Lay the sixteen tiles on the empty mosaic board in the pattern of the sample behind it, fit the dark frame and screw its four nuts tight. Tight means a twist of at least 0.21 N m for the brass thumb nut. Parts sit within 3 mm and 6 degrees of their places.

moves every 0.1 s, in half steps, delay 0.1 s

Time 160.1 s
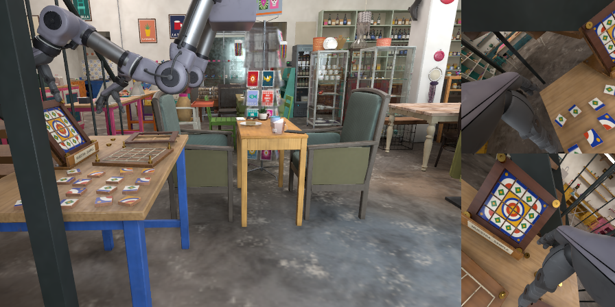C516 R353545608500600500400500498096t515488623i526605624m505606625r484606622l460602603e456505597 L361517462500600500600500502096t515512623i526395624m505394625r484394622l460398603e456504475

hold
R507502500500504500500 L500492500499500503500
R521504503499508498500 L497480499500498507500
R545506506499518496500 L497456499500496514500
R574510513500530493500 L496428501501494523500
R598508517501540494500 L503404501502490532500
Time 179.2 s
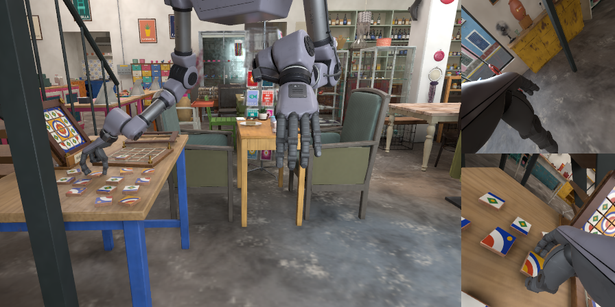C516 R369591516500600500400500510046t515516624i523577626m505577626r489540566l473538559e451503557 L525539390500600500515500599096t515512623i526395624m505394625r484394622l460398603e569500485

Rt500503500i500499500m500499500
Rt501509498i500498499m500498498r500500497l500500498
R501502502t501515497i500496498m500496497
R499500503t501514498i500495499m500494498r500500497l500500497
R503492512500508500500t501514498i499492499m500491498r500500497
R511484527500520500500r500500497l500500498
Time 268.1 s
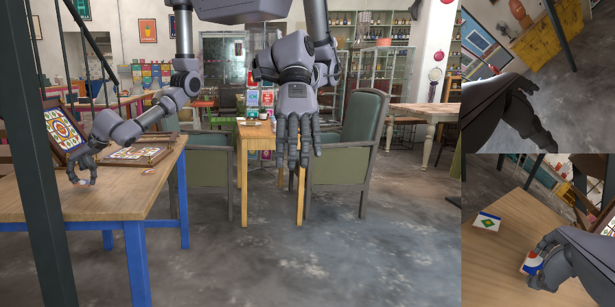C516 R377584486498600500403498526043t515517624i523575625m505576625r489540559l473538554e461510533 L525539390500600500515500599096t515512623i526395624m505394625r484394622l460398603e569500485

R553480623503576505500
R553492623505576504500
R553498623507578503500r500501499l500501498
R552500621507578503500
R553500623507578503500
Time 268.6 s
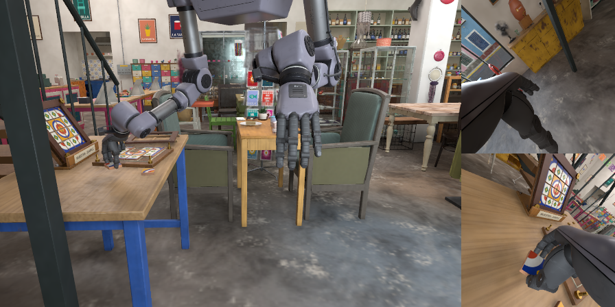C516 R391581518496600505441493581043t515517624i523575625m505576625r488541557l472539552e467507546 L525539390500600500515500599096t515512623i526395624m505394625r484394622l460398603e569500485

R551500623508576502500r500501499l500501499
R547500618507574500500
R544502605506566498500
R536504587506554498500
R525508563504540499500
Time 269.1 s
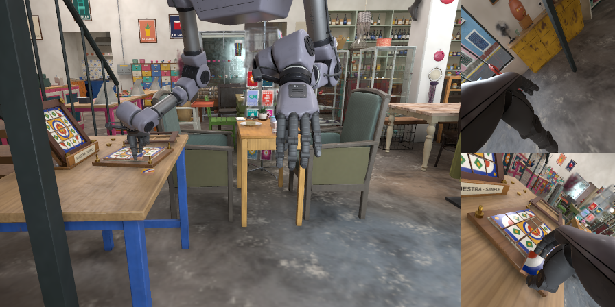C516 R403581547499599512500488599043t515517624i523575625m505576625r488543556l472540550e462501561 L525539391500600500515500599096t515512623i526395624m505394625r484394622l460398603e569500485

R512512533502522499500
R506512513
R501508502
hold
hold
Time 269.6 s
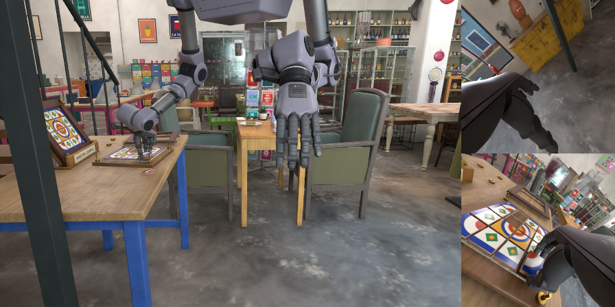C516 R406583553501599513513487598043t515517624i523575625m505576625r488543556l472540550e460500563 L525539390500600500515500599096t515512623i526395624m505394625r484394622l460398603e569500485

hold
hold
R498508501t500507499i500496499m500496499
R497516502t500501500i500499500m500499500
R496514501t500499500i500501500m500501500
R498506501
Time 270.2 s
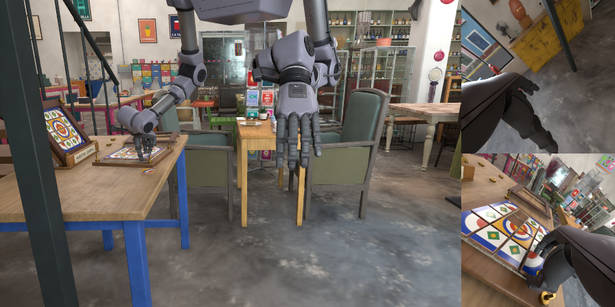C516 R405586553502599513513487598046t515515624i523576626m505576625r488543556l472540550e460501562 L525539390500600500515500599096t515512623i526395624m505394625r484394622l460398603e569500485

R500502500t501500500i500501500m500501500
R502500499t500499500i500502500m500502500
R505490489500498500500t500496500i501506500m500506500
R509478477497494499500t500495500i501507500m500508500r500498505l500499504
R519462453493486500500t500496500i500504500m500505500r500499505l500499505
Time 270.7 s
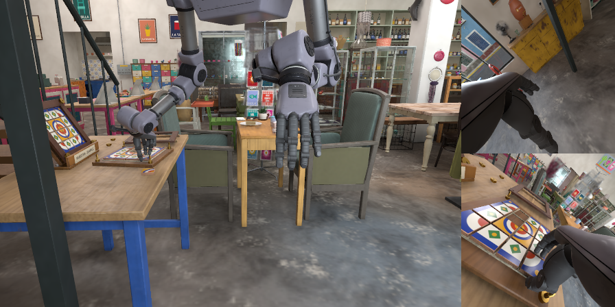C516 R406584551501599512511488599055t515512624i524582626m505582625r488542557l472540551e461501562 L525539391500600500515500599096t515512623i526395624m505394625r484394622l460398603e569500485

R529454432491480501500r500500506l500499505
R537464411490476499500m500499500r500499506l500499504
R540482401488474501500l500499504
R535508409488476501500l500499503
R529528425490482499500t500501500r500500501l500499502
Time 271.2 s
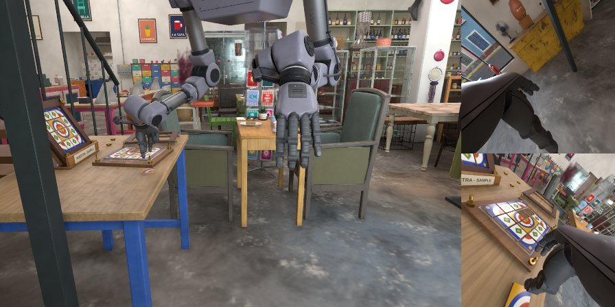C516 R415577530500600503491497600058t515510624i524583626m505583625r489540565l473538558e477503551 L525539390500600500515500599096t515512623i526395624m505394625r484394622l460398603e569500485

R519546449494488499500r500500501
R511554473497492499500
R506544491
R502524499
R499510498
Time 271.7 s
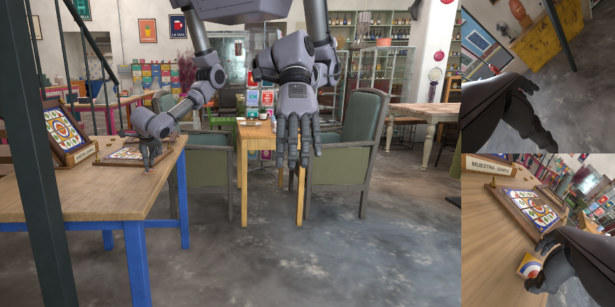C516 R418588523500600501485499599057t515511624i524583626m505583625r489540566l473538559e479505543 L525539391500600500515500599096t515512623i526395624m505394625r484394622l460398603e569500485

hold
hold
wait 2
R499510503t500503500i500497500m500497500
R499520503t500507500i499493500m500493500
R498516501500498500500t500510500i499490500m500490500
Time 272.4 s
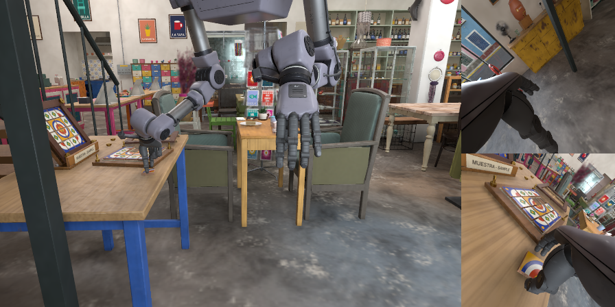C516 R417590523500600501485499599054t515512624i524581626m505581625r489540566l473538559e478506542 L525539390500600500515500599096t515512623i526395624m505394625r484394622l460398603e569500485

Rt500511500i499489500m500489500
R500500500t500503500i500499500m500499500
Rt501509499i500498499m500498499r500500497l500500498
Rt502515497i500496499m500496498
R500500500r500500497l500500497
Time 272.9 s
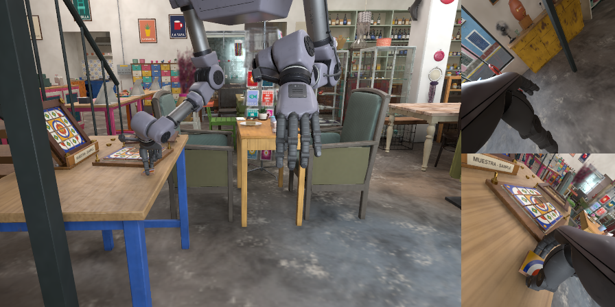C516 R417591523500600500484500599045t515517625i523576626m505576625r489540565l473538558e478506542 L525539390500600500515500599096t515512623i526395624m505394625r484394622l460398603e569500485

R497494502t501515497i499491499m500491498r500500497
R492484506498502501500r500500497l500500498
R473470521497504499500l500500498
R453460538497506499500r500500497l500500498
R427458561497510499500
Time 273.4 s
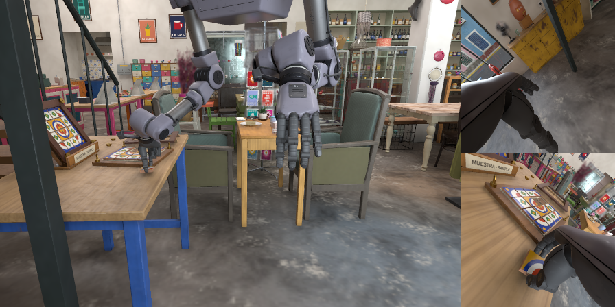C516 R414587525500600499486501599043t515518624i523576626m505576625r489540560l473538555e475505548 L525539390500600500515500599096t515512623i526395624m505394625r484394622l460398603e569500485

R412464578497514499500m500492498r500501497l500501498
R411478590494514499500
R419490598494514499500
R431498609494516499500r500501499l500501498
R442498615496516501500
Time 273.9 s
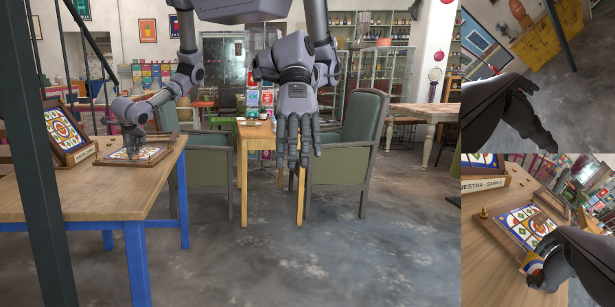C516 R393581547500600495498505600043t515518624i523576626m505576625r488541557l473539553e450495571 L525539391500600500515500599096t515512623i526395624m505394625r484394622l460398603e569500485

R458498622496516501500
R472500627496516501500r500501499l500501499
R482504613496512501500
R488508594497510499500
R495510564497508499500
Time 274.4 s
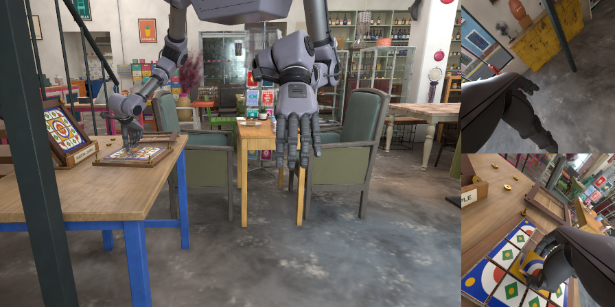C516 R384582577499600491511509599043t515518624i523576626m505576625r488543556l472540551e437478587 L525539391500600500515500599096t515512623i526395624m505394625r484394622l460398603e569500485

R497508536
R500506514
hold
hold
hold
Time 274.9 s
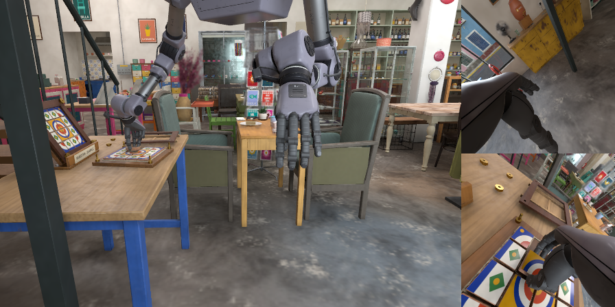C516 R384583583499599490514510599043t515518624i523576626m505576625r488543556l472540550e436477588 L525539390500600500515500599096t515512623i526395624m505394625r484394622l460398603e569500485

hold
R500510500t500508499i500496499m500496499
R500518500t500501500i500499500m500499500
R502516499500498500500t500499500i500501500m500501500
Ri500501500
R500502500t500499500i500501500m500501500
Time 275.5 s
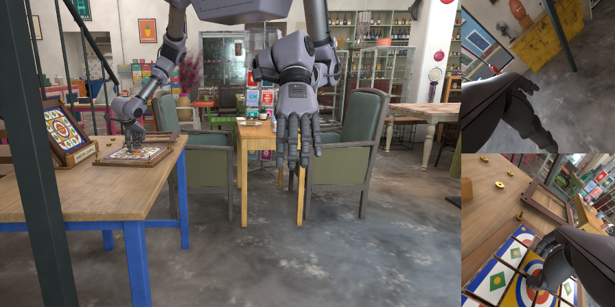C516 R384586583499599490513510599046t515516624i523577626m505577626r488543556l472540550e437479586 L525539390500600500515500599096t515512623i526395624m505394625r484394622l460398603e569500485

Ri500501500m500501500
R499494496t500496500i500505500m500505500r500500501
R499486488500496500500t501494500i501506500m500506500r500498505l500499504
R493474468502486499500r500497506l501498506
R489468445502474499500t500498500i500502500r500498507l501498506
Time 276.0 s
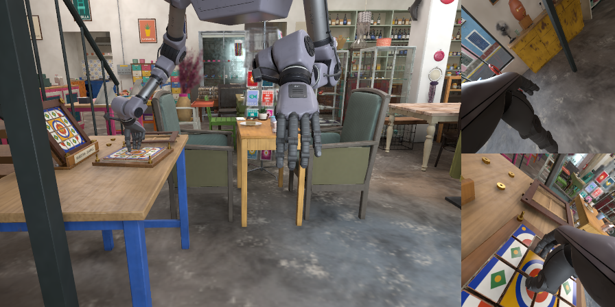C516 R384584582499599490511510599056t515511624i524582626m505582625r488541558l472539552e437478587 L525539390500600500515500599096t515512623i526395624m505394625r484394622l460398603e569500485

R482474408503460501500r500499505l500499505
R481486385503450501500r500500504
R480496369503444501500l500500502
R477500364501440502500
R475502362501438502500r500500501
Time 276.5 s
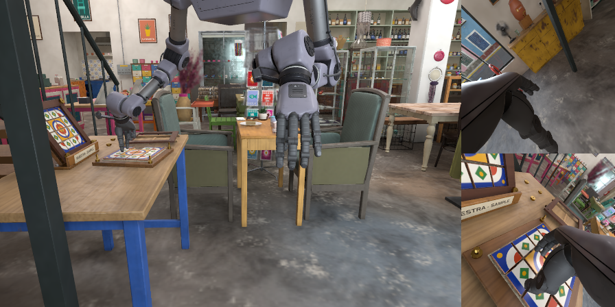C516 R379579556503600493471508595058t515510624i524583626m505583625r489540565l473538559e444491576 L525539391500600500515500599096t515512623i526395624m505394625r484394622l460398603e569500485

R475502362501438502500
R477502361502438503500
R478502366502440503500
R478500366501440502500
R477500364499440503500
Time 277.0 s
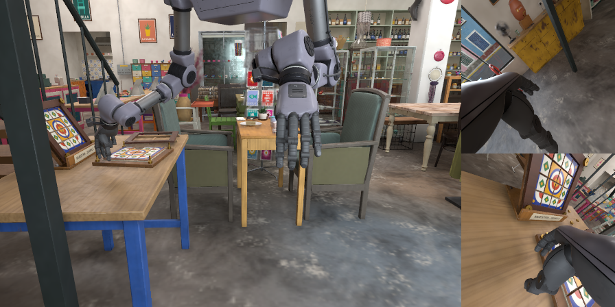C516 R373579521504600497426505567058t515510624i524583626m505583625r489540566l473538559e451505554 L525539391500600500515500599096t515512623i526395624m505394625r484394622l460398603e569500485

R477500364501440504500
R478502363501438504500
R477502361499438503500
R478500366499440503500
R479500367499440503500
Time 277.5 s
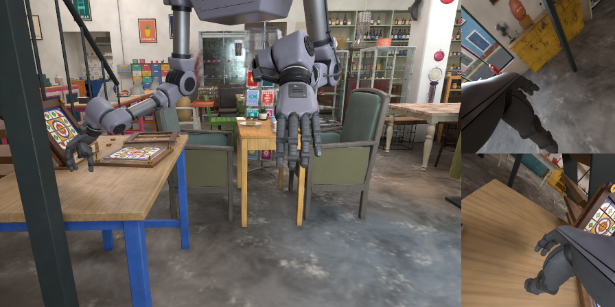C516 R367579487503600500402503519058t515510624i524583626m505583625r489540566l473538559e450510531 L525539390500600500515500599096t515512623i526395624m505394625r484394622l460398603e569500485

R478504366498440504500
R479514372497442502500
R480524381497448502500
R485534409498458501500
R490540435498470501500
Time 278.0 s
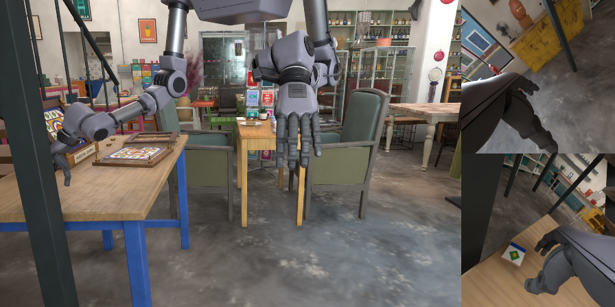C516 R362582454500600501405500470058t515510624i524583626m505583625r489540566l473538559e443509511 L525539390500600500515500599096t515512623i526395624m505394625r484394622l460398603e569500485

R495534467497484499500
R498520487497494499500
R500508500
hold
hold
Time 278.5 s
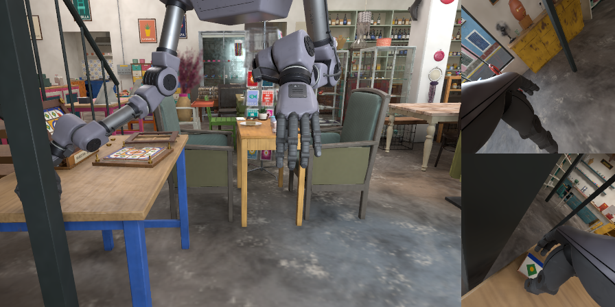C516 R361588448500600500409500460058t515510624i524583626m505583625r489540566l473538559e440508506 L525539391500600500515500599096t515512623i526395624m505394625r484394622l460398603e569500485

R498502501
hold
hold
hold
R500510500t500502500i500499500m500498500
R500520500t500506500i500495500m500495500
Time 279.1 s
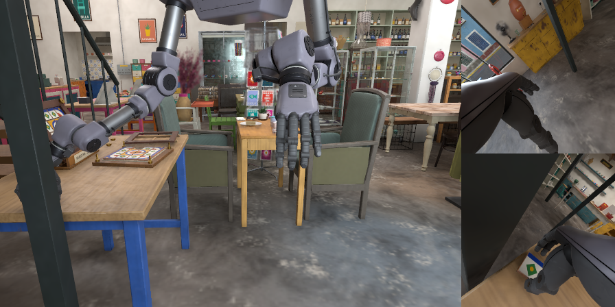C516 R361588448500600500408500460058t515510624i524583626m505583625r489540566l473538559e439507506 L525539390500600500515500599096t515512623i526395624m505394625r484394622l460398603e569500485

R500518500t500509500i499492500m500491500
Rt500511500i499490500m500489500
Rt500501500i500499500m500499500
Rt501506499i500498499m500499499r500500499
Rt501512498i500496499m500497498r500500497l500500497
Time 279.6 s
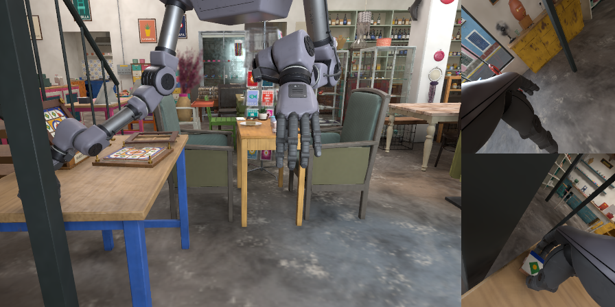C516 R361591448500600500408500460046t515516625i523577626m505576626r489540566l473538559e438507505 L525539390500600500515500599096t515512623i526395624m505394625r484394622l460398603e569500485

R501498502t501514498i500493499m500494498
R502492513500506500500r500500497
R506484530500512500500t501514498i499491499m500492498r500500497l500500498
R511472560500524500500l500500498
R514460587501536497500r500500497l500500498
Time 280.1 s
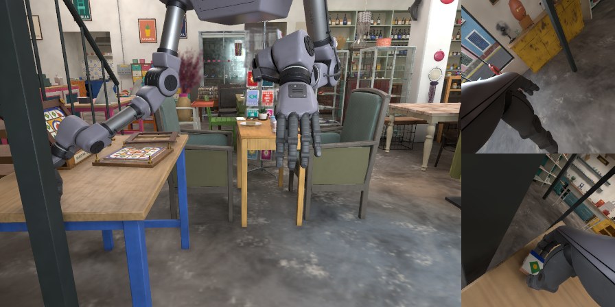C516 R362588454500600500405500468044t515518624i523577625m505575625r489540561l473538555e442509511 L525539390500600500515500599096t515512623i526395624m505394625r484394622l460398603e569500485

R518460613501546497500
R521466628501552497500r500501497l500501498
R522482634501554497500
R521492633501554497500
R522498634501556497500r500501498l500501498
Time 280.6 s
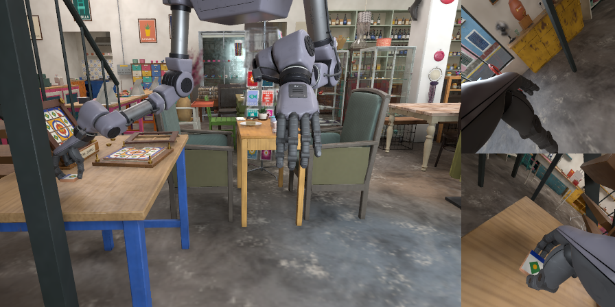C516 R367581486502600499401503512043t515517624i523576625m505575625r488541558l473539553e451510535 L525539390500600500515500599096t515512623i526395624m505394625r484394622l460398603e569500485

R522500634501556497500
R523502636501556497500
R522500637501556497500r500501499l500501499
R521500635501556497500
R522500637501556497500
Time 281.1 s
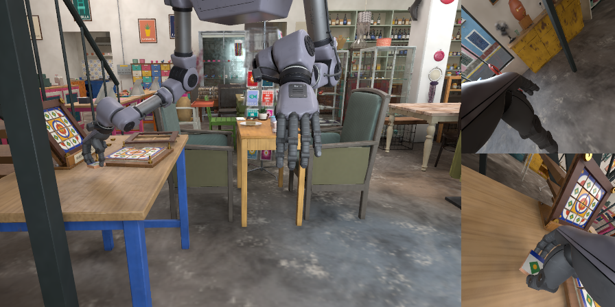C516 R373581520503600496419505558043t515517624i523576625m505575625r488542556l472540550e452503557 L525539390500600500515500599096t515512623i526395624m505394625r484394622l460398603e569500485

R521502633501554497500
R523500636501554497500
R522500634498554497500
R522500637498556497500
R521498633499556498500
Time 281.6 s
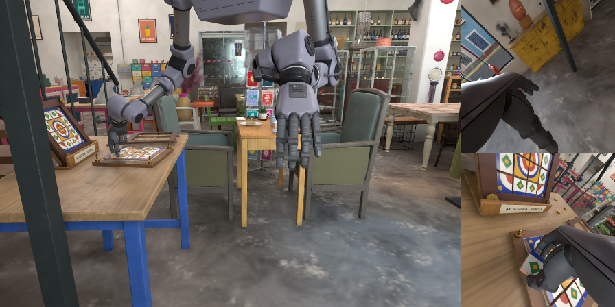C516 R379581555503600493455508589043t515517624i523576625m505575625r488543556l472540550e446489578 L525539391500600500515500599096t515512623i526395624m505394625r484394622l460398603e569500485

R522498634499556498500
R522500634499554498500
R523500631499552498500
R519504612499546498500
R517508594499538498500
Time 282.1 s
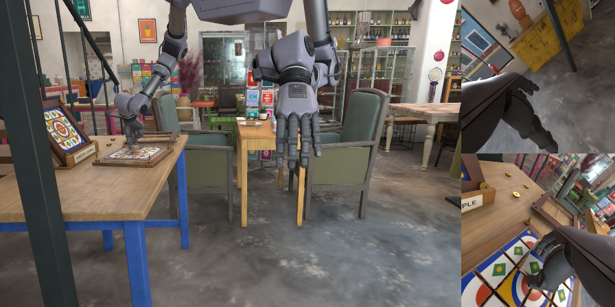C516 R384581588500600491501509600043t515517624i523576625m505575625r488543556l472540550e436472591 L525539391500600500515500599096t515512623i526395624m505394625r484394622l460398603e569500485

R509510561500526500500
R506510534500514500500
R503506512500506500500
hold
hold
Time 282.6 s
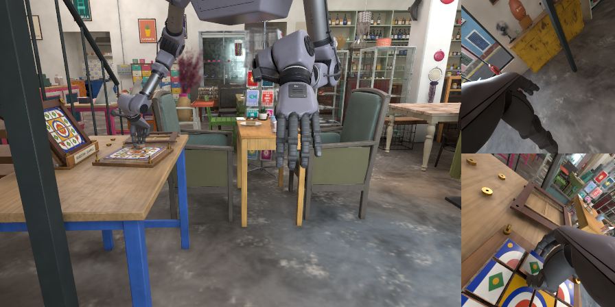C516 R386583596498599490514510599043t515517624i523576625m505575625r488543556l472540550e435471592 L525539390500600500515500599096t515512623i526395624m505394625r484394622l460398603e569500485

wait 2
R497500499500496500500
R497500499500492500500
R497500499500490500500
R497500499500492500500
R497500499500494500500
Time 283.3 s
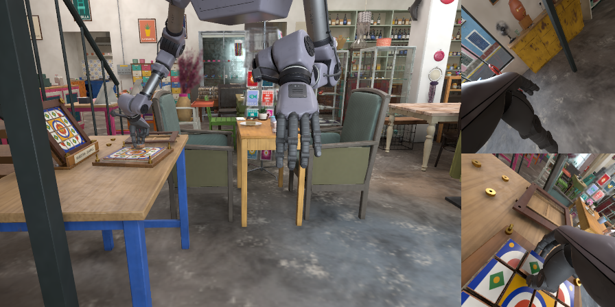C516 R385583596499599490509510599043t515517624i523576625m505575625r488543556l472540550e436471592 L525539390500600500515500599096t515512623i526395624m505394625r484394622l460398603e569500485

Rm500494499
hold
hold
R500510500t501508499i500496499m500497499
R500518500500498500500t501500500i500499500m500500499
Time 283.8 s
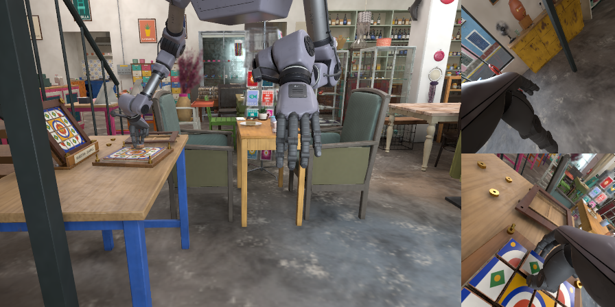C516 R385583596499600490507510599044t515518624i523576625m505575625r488543556l472540550e436472591 L525539391500600500515500599096t515512623i526395624m505394625r484394622l460398603e569500485

R499516498t500499500i500501500m500501500
R500506500t500499500
Ri500501500m500501500
R501500497t500499500i500501500m500501500
R501494490503494501500t500495500i500505500m500505500r500500501
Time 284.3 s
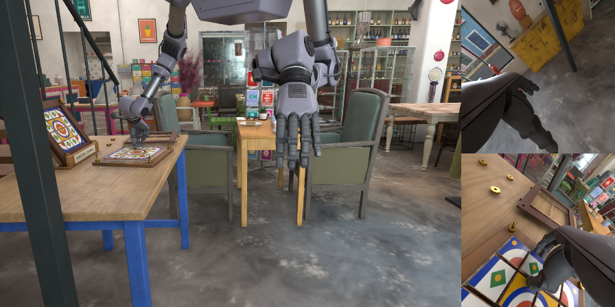C516 R385586596499599490506510599047t514515624i523578625m505577625r488543556l472540550e437474590 L525539391500600500515500599096t515512623i526395624m505394625r484394622l460398603e569500485

R499482481507490500500t500493500m500505500r500498505l500499504
R500462471512482499500t501496500m500505500r500499505l500499505
R499446462514478500500i500501500m500502500r500499505l500499505
R501448468510482501500r500499505l500499504
R500460478506488501500r500499505l500499504
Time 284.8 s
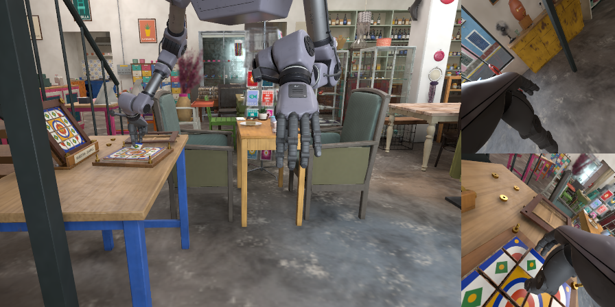C516 R385577590500600498493502600058t515510624i524584625m505583625r488541561l473539555e437469594 L525539391500600500515500599096t515512623i526395624m505394625r484394622l460398603e569500485

R499476491l500499503
R501490497r500500502l500499502
hold
hold
hold
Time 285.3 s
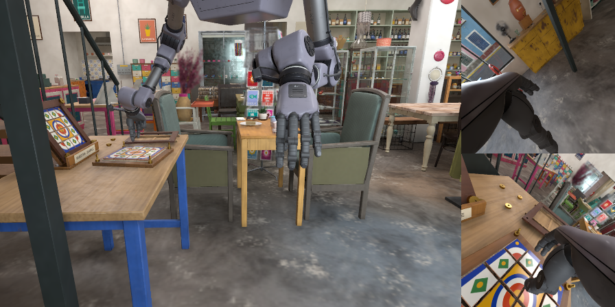C516 R385573588500600500489500599058t515510624i524583625m505583625r489540566l473538559e435466595 L525539390500600500515500599096t515512623i526395624m505394625r484394622l460398603e569500485

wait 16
B501500496
B502500486
B505501472
B508501457
R500500500 B511501444
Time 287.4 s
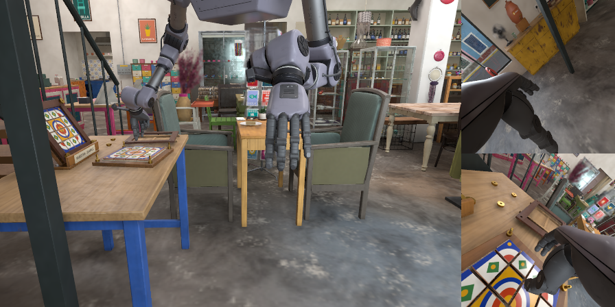C516 R391573595500600500496500600058t515510624i524583625m505583625r489540566l473538559e441466598 L517539388500600500522500598096t515512623i526395624m505394625r484394622l460398603e567500479

B513501433
B514502428
B514502423
B514502423
B514501427
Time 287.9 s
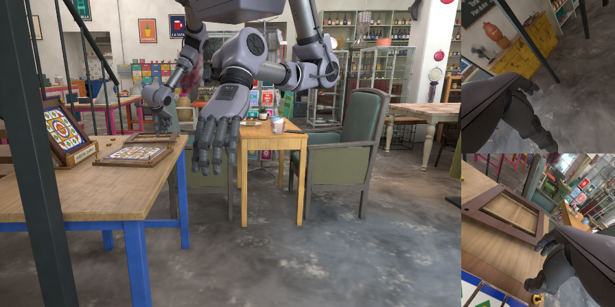C516 R416573616500600500522500598058t515510624i524583625m505583625r489540566l473538559e466465606 L485539383500600500546500589096t515512623i526395624m505394625r484394622l460398603e557501459

B513501432
B511501442
B508502456
B506501470
B503500485
